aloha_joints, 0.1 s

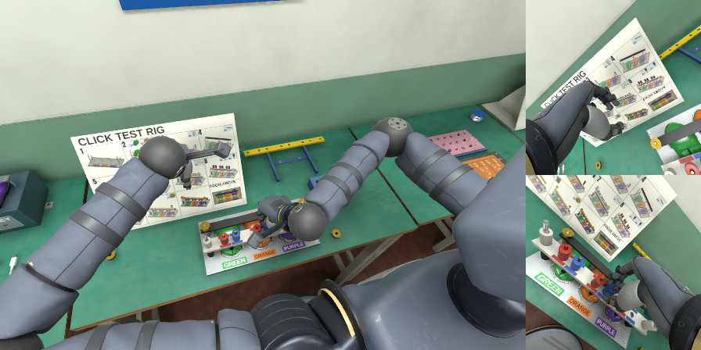R joints 87 -8 -95 113 50 -99 110, 350 151 110, 0 2 -100, 99 17 1, 14, tips 15 31 124, 24 59 126, 6 61 125, -10 42 56, -22 42 51. L joints 131 79 -120 125 75 -69 48, 478 330 222, 0 0 -100, -100 0 0, 32, tips 15 -23 124, 24 -70 125, 6 -70 126, -10 -40 66, -22 -39 59. Torso joints 641. Base. Camera 64 280 742, 57 -21 -79, -29 -96 5
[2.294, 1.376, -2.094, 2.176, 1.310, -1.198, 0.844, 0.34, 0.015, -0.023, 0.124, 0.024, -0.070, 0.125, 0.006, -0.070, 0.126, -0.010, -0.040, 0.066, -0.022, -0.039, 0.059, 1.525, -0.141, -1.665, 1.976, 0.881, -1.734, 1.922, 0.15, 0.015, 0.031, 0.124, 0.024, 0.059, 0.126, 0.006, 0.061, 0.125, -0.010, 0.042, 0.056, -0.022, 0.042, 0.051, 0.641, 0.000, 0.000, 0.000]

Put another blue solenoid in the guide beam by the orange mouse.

[2.296, 1.376, -2.093, 2.176, 1.312, -1.200, 0.843, 0.34, 0.015, -0.023, 0.124, 0.024, -0.071, 0.125, 0.006, -0.070, 0.125, -0.010, -0.040, 0.066, -0.022, -0.039, 0.059, 1.494, -0.136, -1.662, 1.977, 0.851, -1.748, 1.910, 0.00, 0.016, 0.043, 0.121, 0.023, 0.053, 0.124, 0.006, 0.055, 0.123, -0.011, 0.041, 0.057, -0.021, 0.042, 0.051, 0.640, 0.000, 0.000, 0.000]
